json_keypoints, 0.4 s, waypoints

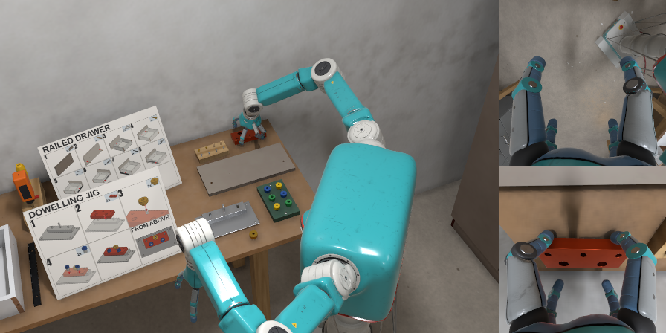R 531 -541 36, 21 -26 -94, 97 -7 24, 102, tips 0 -60 123, 59 0 123, 0 55 123, -55 0 124. L 310 371 347, 0 0 -100, 0 -100 0, 126, tips 0 73 123, 73 0 123, 0 -73 123, -73 0 123. Base. Camera -104 1069 1560, 26 -66 -70, -94 -32 -5
{"right": {"points": [505.5, -509.7, 149.2, 472.2, -537.0, 21.7, 590.3, -545.9, 51.2], "thumb": [0.0, -60.3, 122.7], "index": [58.5, 0.0, 123.3], "middle": [0.0, 55.1, 123.3], "ring": [-54.9, 0.0, 123.7]}, "left": {"points": [310.2, 371.4, 467.2, 310.1, 298.3, 347.2, 310.0, 444.4, 347.1], "thumb": [0.0, 72.7, 123.1], "index": [72.8, 0.0, 123.1], "middle": [0.0, -72.8, 123.1], "ring": [-72.8, 0.0, 123.1]}, "base": [0.0, 0.0, 0.000]}

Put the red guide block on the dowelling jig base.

{"right": {"points": [508.0, -513.1, 143.4, 471.2, -535.3, 15.9, 589.7, -545.1, 41.3], "thumb": [0.0, -57.5, 123.1], "index": [57.7, 0.0, 123.1], "middle": [0.0, 57.3, 123.0], "ring": [-56.9, 0.0, 123.4]}, "left": {"points": [310.3, 371.5, 467.1, 310.2, 298.3, 347.2, 310.2, 444.4, 347.1]}}
